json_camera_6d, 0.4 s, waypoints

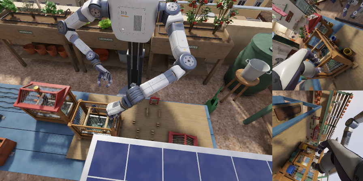R -226 -37 935, -11 98 -18, 99 10 -4, 37, tips 15 21 124, 24 73 125, 6 73 125, -10 41 66, -21 39 60. L -119 146 754, -7 74 67, 99 11 -2, 3, tips 15 -37 124, 23 -54 125, 6 -55 126, -10 -43 56, -22 -42 51. Base. Camera 923, 3 -59 -81
{"right": {"position": [-0.226, -0.037, 0.935], "rotation": [0.020, 0.184, 0.983, 0.994, 0.104, -0.040], "gripper": 0.037, "thumb": [0.015, 0.021, 0.124], "index": [0.024, 0.073, 0.125], "middle": [0.006, 0.073, 0.125], "ring": [-0.010, 0.041, 0.066], "little": [-0.021, 0.039, 0.060]}, "left": {"position": [-0.119, 0.146, 0.754], "rotation": [0.086, -0.665, 0.742, 0.994, 0.108, -0.018], "gripper": 0.003, "thumb": [0.015, -0.037, 0.124], "index": [0.023, -0.054, 0.125], "middle": [0.006, -0.055, 0.126], "ring": [-0.010, -0.043, 0.056], "little": [-0.022, -0.042, 0.051]}, "base": [0.000, 0.000, 0.000]}

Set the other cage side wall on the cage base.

{"right": {"position": [-0.227, -0.037, 0.935], "rotation": [0.021, 0.175, 0.984, 0.994, 0.103, -0.040], "gripper": 0.038, "thumb": [0.015, 0.020, 0.124], "index": [0.024, 0.073, 0.125], "middle": [0.006, 0.074, 0.125], "ring": [-0.010, 0.041, 0.065], "little": [-0.021, 0.039, 0.059]}, "left": {"position": [-0.119, 0.148, 0.756], "rotation": [0.086, -0.665, 0.742, 0.994, 0.108, -0.018], "gripper": 0.027, "thumb": [0.015, -0.024, 0.124], "index": [0.023, -0.067, 0.125], "middle": [0.006, -0.068, 0.125], "ring": [-0.010, -0.042, 0.059], "little": [-0.022, -0.041, 0.054]}, "base": [0.000, 0.000, 0.000]}
